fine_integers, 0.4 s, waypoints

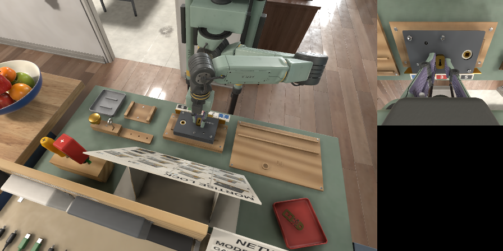R 518 17 72, 0 0 -100, -1 -100 0, 20. Base. Camera 931 109 687, -51 -17 -84, -28 96 -2
51802,1697,7235,-31400,89,41,1956,0,0,0

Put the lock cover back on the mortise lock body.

51813,1563,6960,-31407,87,-2,897,-7,13,0
